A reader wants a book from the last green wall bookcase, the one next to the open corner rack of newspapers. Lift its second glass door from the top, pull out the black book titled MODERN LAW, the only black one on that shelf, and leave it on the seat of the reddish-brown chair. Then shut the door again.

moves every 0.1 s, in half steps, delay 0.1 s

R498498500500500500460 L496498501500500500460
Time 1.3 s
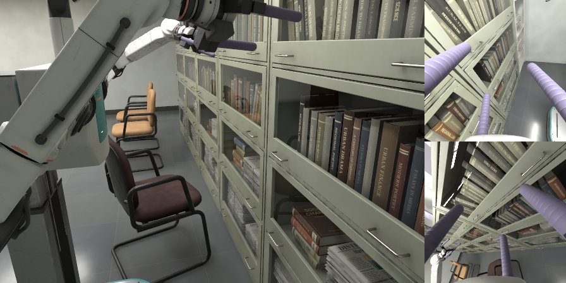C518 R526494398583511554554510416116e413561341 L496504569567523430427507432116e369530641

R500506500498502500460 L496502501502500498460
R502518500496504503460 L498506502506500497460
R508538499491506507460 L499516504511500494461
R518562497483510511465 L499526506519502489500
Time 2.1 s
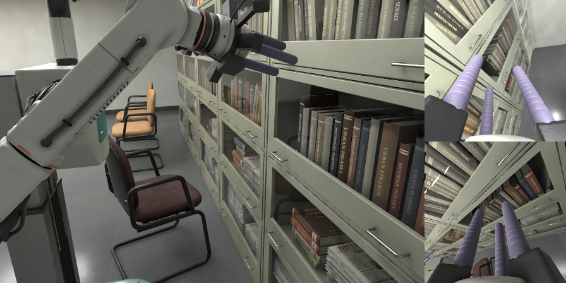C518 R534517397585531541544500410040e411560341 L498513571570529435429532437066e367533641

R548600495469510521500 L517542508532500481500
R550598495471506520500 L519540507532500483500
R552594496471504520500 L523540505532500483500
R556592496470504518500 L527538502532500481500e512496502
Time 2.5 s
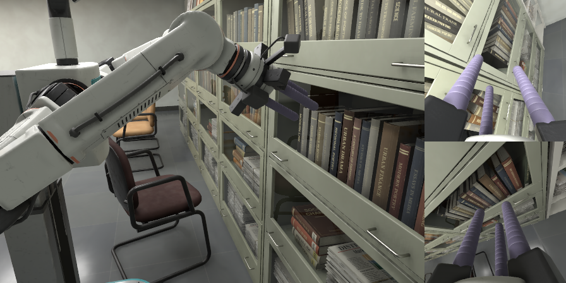C518 R546539396581552527540486409040e415553340 L502523572574534442435555448066e368534641

R556592498474502518500 L529538504532500481500
R556592498476500516500 L535542505534500481500
R556590496478498513500 L535538503532500481500
R554590496481496511500 L535536503532500481500
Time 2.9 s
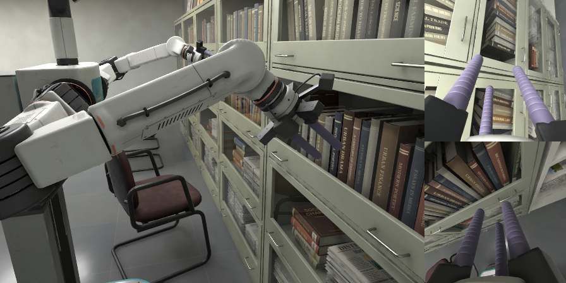C518 R559560396573567515542473413040e426544342 L510532573579536450444574464066e371532642

R552590495484496504500 L537538505532500481500
R548592493488494500500 L539536506532500481500
R543594492493492493500 L539538506530500482500
R539594490498492486500 L540538508530500482500
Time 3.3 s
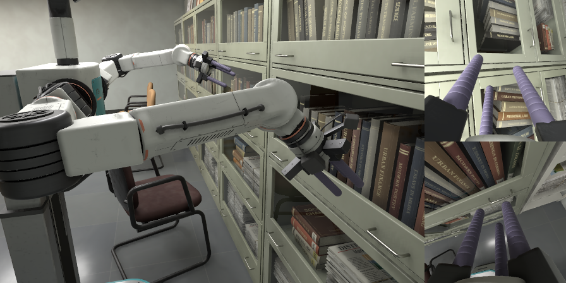C518 R571581394570571510547465419040e436538345 L519541574584536459455588485066e375528641

R529586490501492482500 L540538510532500481500
R521576489503492479500 L540536512531502479500
R513556490506494483500 L538538513529502480500
R505532495504496487500 L534536513527502480500
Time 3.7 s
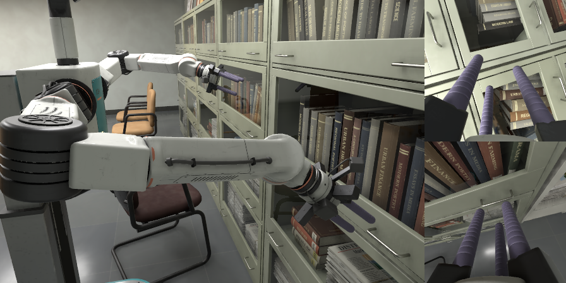C518 R577600392577562515547460422040e439540346 L529550576588532466468595507066e382524641

R502514498503496492500 L531534516526502482500
R498504498 L525532519524504482500
L523530517522504483500
L523528519520502483500
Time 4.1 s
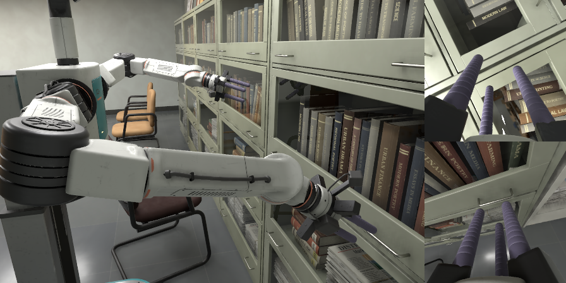C518 R578604391580558518547459422040e438541345 L536558579591526469482595526066e388527641

L521528519520504483500
L516524516516504486500e516524500
L508514511511502490500e508520501
L501504506e508514499
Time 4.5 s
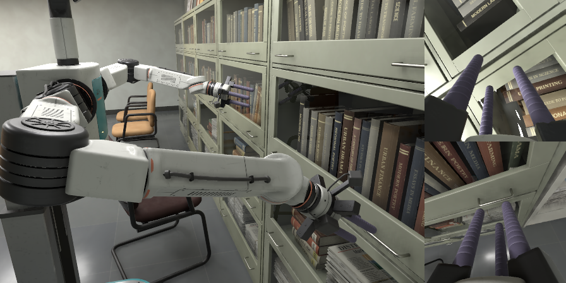C518 R578604391580558518547459422040e438541345 L541564583593520469493592539066e392535641

hold
L498496500
hold
L498498500502500500500
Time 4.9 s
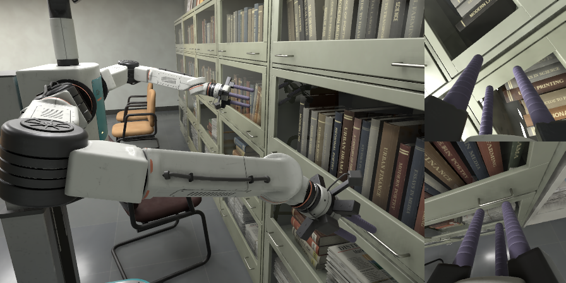C518 R578604391580558518547459422040e438542345 L541564583593520469494592539066e392536641

hold
hold
R496496501
hold
R496496503
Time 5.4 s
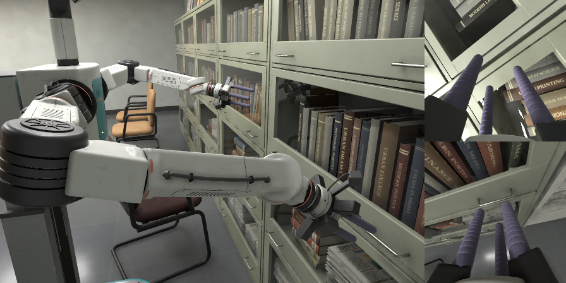C518 R578604391580558518547459422040e438542345 L541564583593520470494591540066e392536641

hold
R498496500
R500498500
R507504503
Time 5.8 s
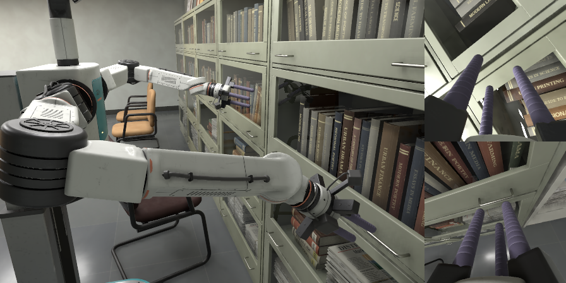C518 R578604391580557518547459422040e438542345 L541564583593520470494591540066e392536641

R519514505
R536526509
R548532511
R550534513
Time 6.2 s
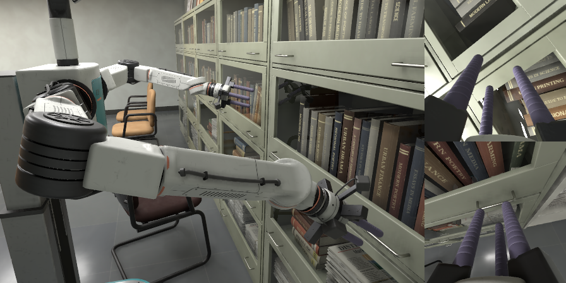C518 R584608393580558518547459422040e444540348 L541564583593520470494591540066e392536641

R544530512
R534524509
R525514504
R514508502e522510513
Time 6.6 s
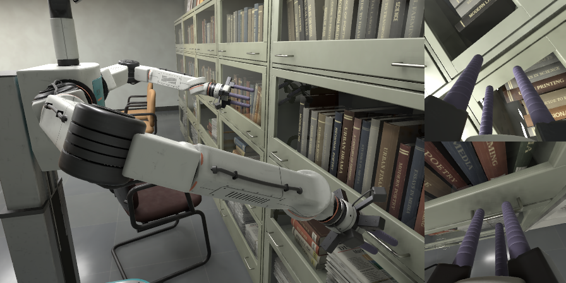C518 R594616395580558518547459422040e457539355 L541564583593520470494591540066e392536641

R507504503
R500502500
R500496500
hold
R500496502500500500460
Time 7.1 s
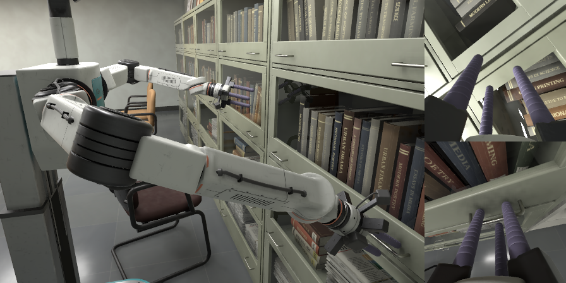C518 R595616395580558518547459422039e458540356 L541564583593520470494591540066e392535641

hold
hold
R498498500
hold
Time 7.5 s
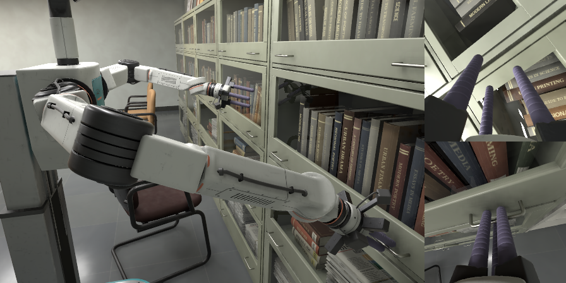C518 R595616395580558518547459422014e458540356 L541564583593520470494591540066e392535641

hold
R496496499
R490496497
R477494495499502504500
R450490489497502510500
R425484485496502515500 L494496501
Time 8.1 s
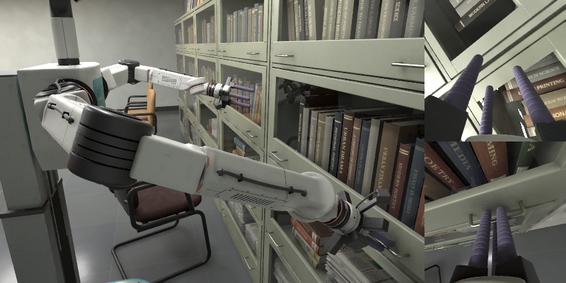C518 R594616395579559518548459422014e457540355 L541565583593520470494591540066e392535641

R404474478497502519500
R394466477497500521500
R392456477497500521500
R392448477497500519500
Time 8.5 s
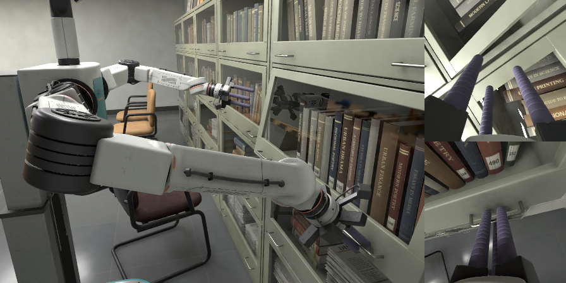C518 R576613391570570515553464423014e443539347 L541564583593520470494591540066e391535641

R398438478498502514500
R402432480497502510500
R408424479499500508500
R410408481499500508500
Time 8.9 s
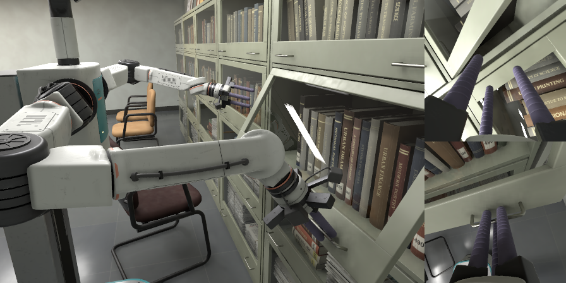C518 R552600386560579513557469424014e420549341 L541564583593520470494591540066e392535641

R417402482499500508500
R427400484499502506500
R435394487
R442388488
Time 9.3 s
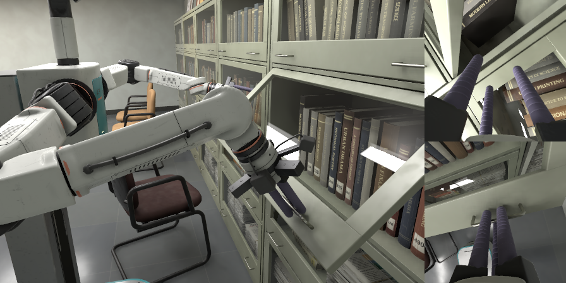C518 R535582382554583512559472424014e411554340 L541564583593520470494591540066e392535641

R448384489
R456382490501500494500 L498498498500500498500
R465380493 L505498489501500494500
R473382494499500494500 L511500476503498492500
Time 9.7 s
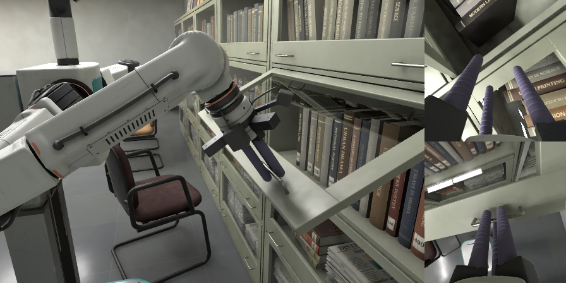C518 R525560380555583513559472424014e410554340 L541564582593519470495591540066e393537641

R483390496499500494500 L515500463504496487500
R490400497501500494500 L517496453504496483500
R494402499501500492500 L516494441506492483500e551528489
R500394500 L514490427510486482500e570516480
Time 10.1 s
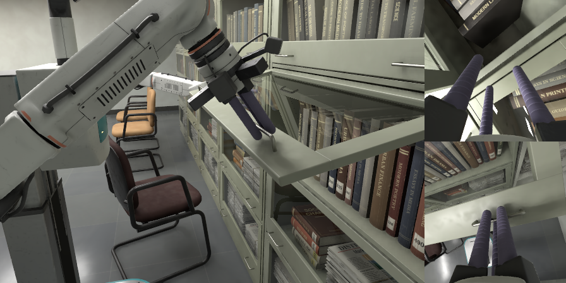C518 R521542379555582513559472424014e415550340 L545565575595512472501590543066e399543640

R502398502 L510488418512482482500
R504424501 L505488421512478486500
R504448501501500492500 L502486427510476488500
R502466500 L502484431511476490500
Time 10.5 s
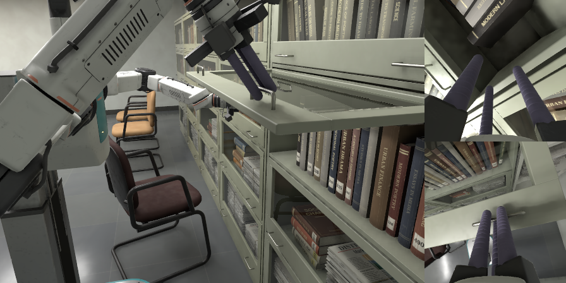C518 R521525379556582513558472424014e422542341 L548563558599502485506586551066e415545635

L502486431511476494500e595498444
R500478500 L505486435512474496500e597496433
L509486438512474498500e598492421
L518486441512474500500e593488416
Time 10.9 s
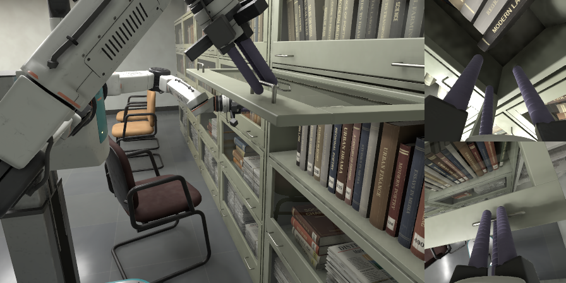C518 R522524379557581513558471424014e423542341 L549560542600498502500581559066e435545623

L531488451510476503500
L539494464509480505500
R502478502 L534496481505488505500
L521498495503496504500
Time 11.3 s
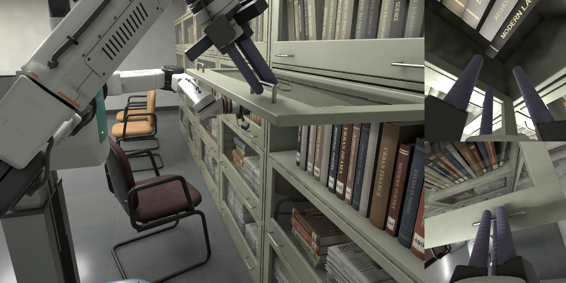C518 R522524379557581513558472424014e423542341 L558558529598499520487575565066e454541603

L508500503
hold
hold
R502478500
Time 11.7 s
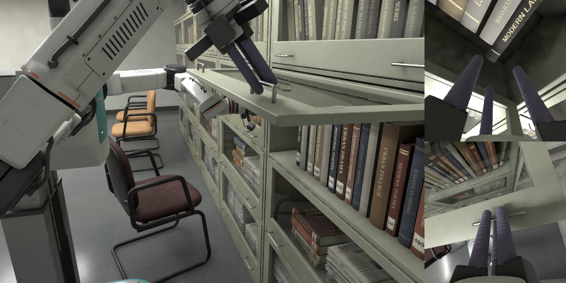C518 R522524379557581514558472424014e423542341 L560558529598500521486574565066e454541602

hold
hold
L494496503
L495496505
hold
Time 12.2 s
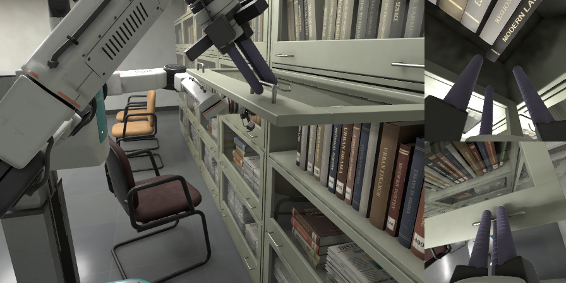C518 R522524379557581514558472424014e423542341 L559558529598500521486574565066e454540603

hold
hold
L509496505
L523496507
L544496512e510512486
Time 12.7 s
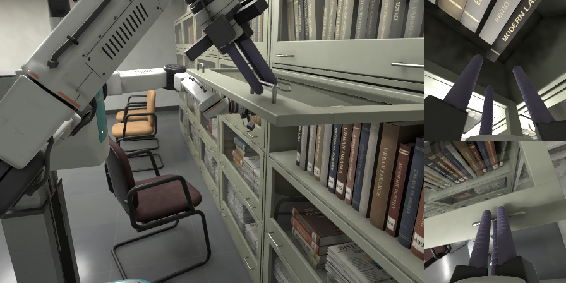C518 R522524379557581514558472424014e423542341 L561558530598500521486574565066e454540603

L565496515e513518480
L578496519500500500500e517514475
L580498521e518514471
Re502494502 L580496519e519516467
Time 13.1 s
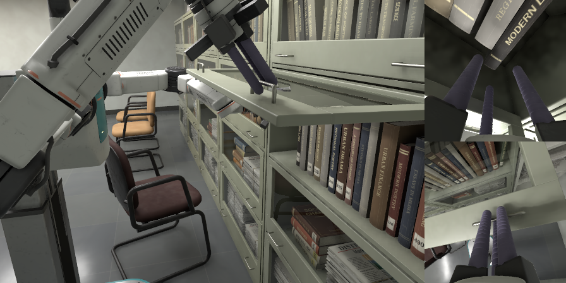C518 R522524379557581513558472424014e424542341 L577558533598500522486574565066e458544597

L576494519e517514467
L565496517e519510465
Re502498500 L553500515e515512467
L536498511e509510478
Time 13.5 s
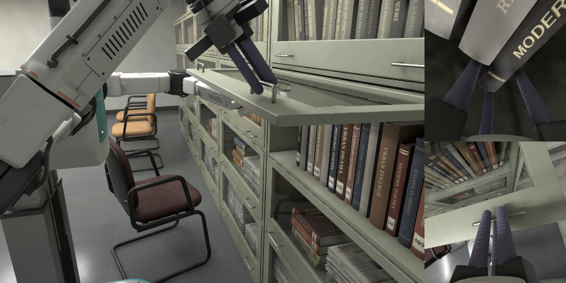C518 R522524379557581514558472424014e423542341 L592558536598500522485574565066e461545592

L519494505
L505496503
hold
hold
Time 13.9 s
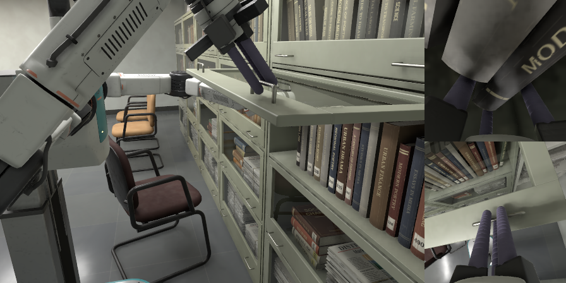C518 R522524379557581514558472424014e423541341 L597558537598500521486574565066e462546589

L496496503500500500460
L496496503500500500460
L496496503500500500460
L496498503500500500460
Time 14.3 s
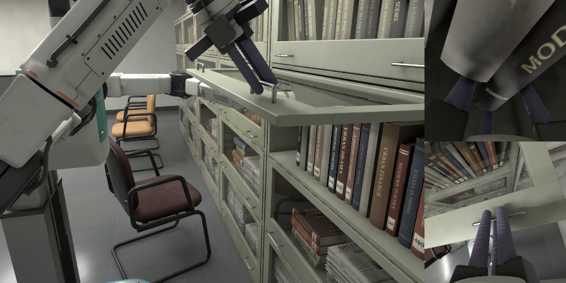C518 R522524379557581514558472424014e423541341 L597558537598500521486574566054e462546589

L496498503500500500460
L496498503498500498490
L492496501498500498490
L486496500500500500490
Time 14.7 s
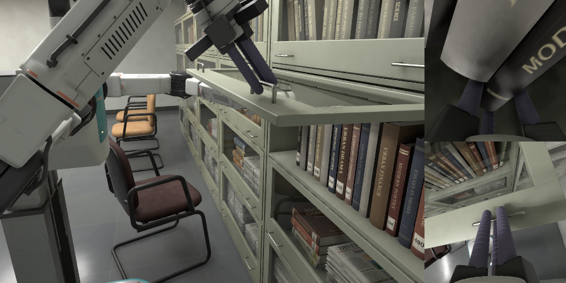C518 R522524379557581514558472424014e423541341 L597558537598500521485574566045e462546589

L469494496
L450492491498500498500
L434492487e487500524
L427492486
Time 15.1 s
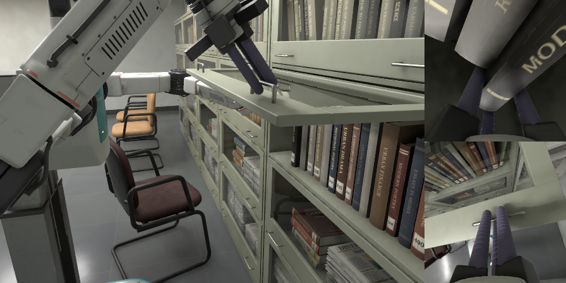C518 R522524379557581514558472424014e422541341 L588558535598501522485574566045e460544594

L427492486
L431494486
L444496490
L463496493e497502507
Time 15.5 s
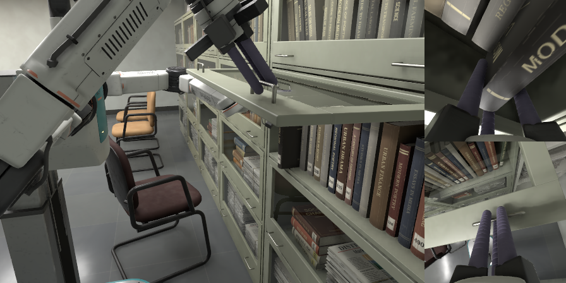C518 R522524379557581514558472424014e423541341 L574558532598499522486574566045e457542599

L479498497498500500533e497508505
hold
hold
hold
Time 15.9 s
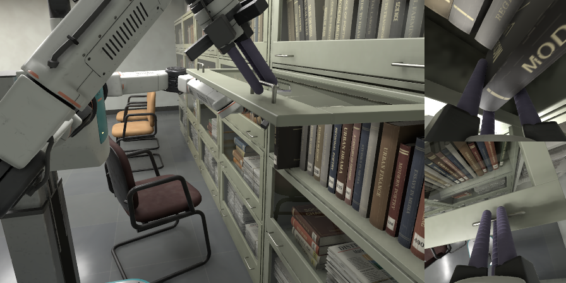C518 R522524379557581514558472424014e423542341 L572557531598500521486574566064e456543600

hold
hold
L497500505496500501500
L497500505492500499500
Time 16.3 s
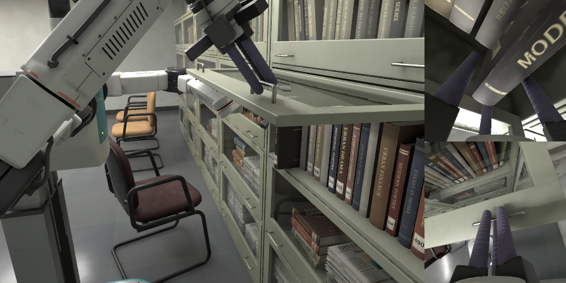C518 R522524379557581514558472424014e423542341 L572558532598500521486575565078e456543600

L497504507485500496500
L497510510477500493500
L500526512477500493500
L506550511481500497500
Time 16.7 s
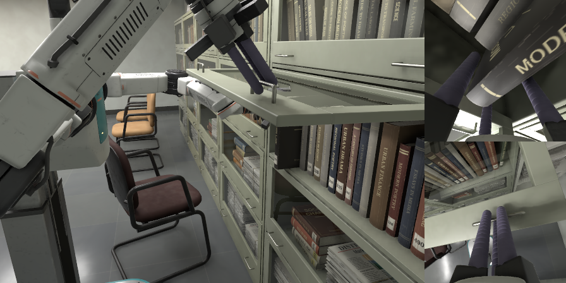C518 R522524379557581514558472424014e423542341 L572560533598500521488583555078e456546600

L513570508490500497500e502550488
L517584508496500499500e505556479
L515586504
L510578503
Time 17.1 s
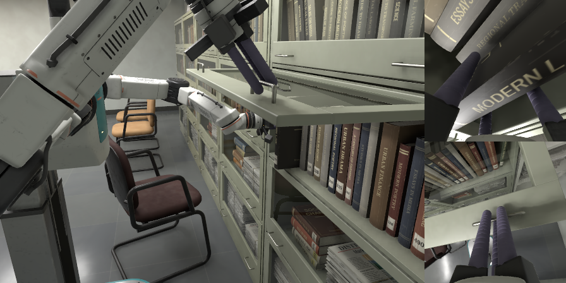C518 R522524379557581514558472424014e423541341 L576579534598500522489587549078e456557597

L506558501
L500534500
L496516501
hold
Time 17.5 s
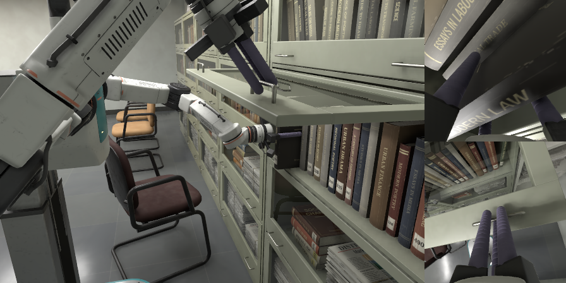C518 R522524379557581514558472424014e423541341 L578588534598500521489587549078e457561595

L498498502
L498496502500500500460
L496496503500500500460
L496498503500500500460
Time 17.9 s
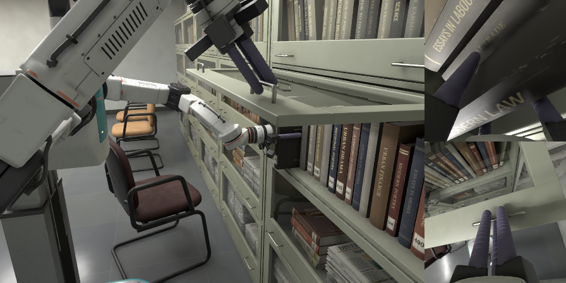C518 R522524379557581514558472424014e423541341 L578588534598500521489586549075e457561595

L496498503500500500460
L497498505500500500460
L497498505500500500490
L497498505500500500490
L495494505500500500490
L493490505
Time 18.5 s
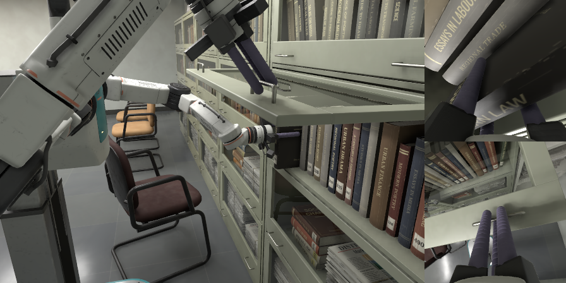C518 R522524379557581514558472424014e423541341 L578588534598500521489587549052e457561595

L488484504e498504502
L486478504e500498502
L486474502e502490502
L490474499e502498498
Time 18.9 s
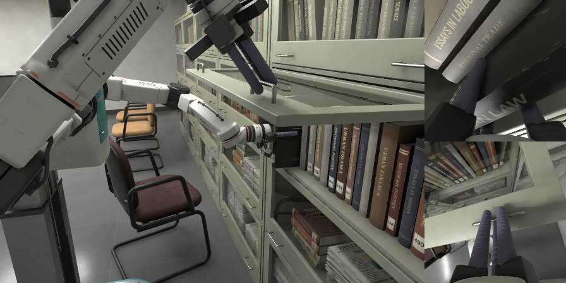C518 R522524379557581514558472424014e423542341 L576588534598503521487586549052e456561597

Le501504496
L496480503
hold
L498486502499500492500
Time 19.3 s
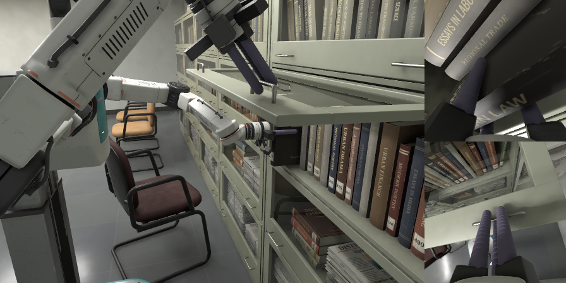C518 R522524379557581514558472424014e423542341 L575585534598503521487586549052e455560598

hold
hold
hold
L496488501501500494500
L488488500
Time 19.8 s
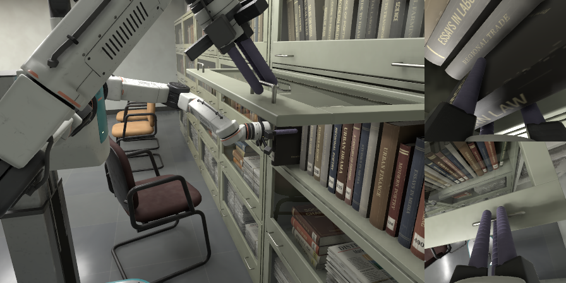C518 R522524379557581514558472424014e423542341 L575585534598502521488587549052e456560597

L473490498
L449490493499500494500
L421490487
L402490480e486504518
